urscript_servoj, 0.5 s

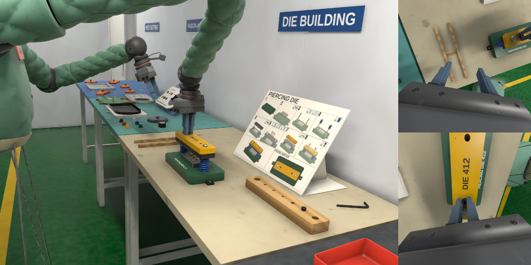R joints 109 17 -127 107 -79 56 159, 686 37 989, 0 0 -100, -98 -21 0, 11. L joints 36 59 -32 128 -114 88 19, 660 296 1082, 34 -22 -91, -55 -84 0, 60. Torso joints 778. Base. Camera 141 -1060 1315, 46 85 -26, 88 -46 4
servoj([1.9060, 0.2918, -2.2196, 1.8690, -1.3870, 0.9707, 2.7748]) # right
rq_move(228) # right
servoj([0.6332, 1.0276, -0.5651, 2.2422, -1.9811, 1.5427, 0.3247]) # left
rq_move(116) # left
set_torso([0.778])
set_base([0.000, 0.000, 0.0000])

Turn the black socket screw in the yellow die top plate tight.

servoj([1.9009, 0.2975, -2.2145, 1.8697, -1.3948, 0.9703, 2.7034]) # right
rq_move(194) # right
